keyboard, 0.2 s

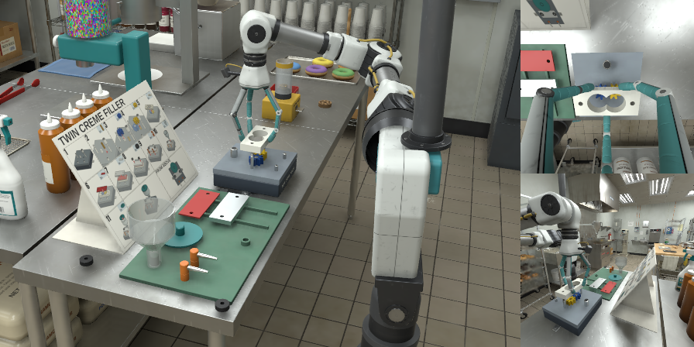R -3 678 1534, 0 100 0, 76 0 65, 65, tips 0 -36 198, 30 15 198, -42 23 200. Base. Camera 808, 1 46 89, 100 -2 0

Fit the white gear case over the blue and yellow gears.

> d1 f2 w1 l1 x15
